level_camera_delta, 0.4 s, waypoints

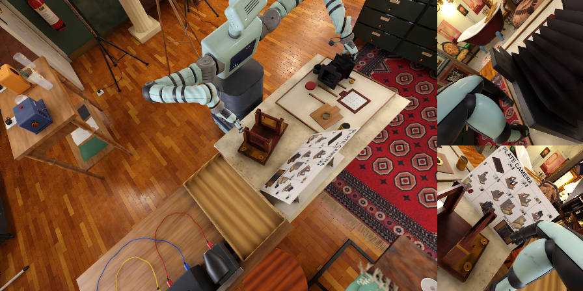R -93 783 456, 0 100 0, 77 0 -64, 81, tips 13 -10 103, 18 89 104, 3 90 105. L 562 967 914, 0 100 0, -72 0 70, 22, tips 12 -16 105, 12 -64 105, 5 -37 63. Base. Camera 1037, -18 89 41, 98 20 0

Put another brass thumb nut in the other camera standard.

R500500500500500500500 L495508499499530499501t500500500i500500500m500500500 B500500500
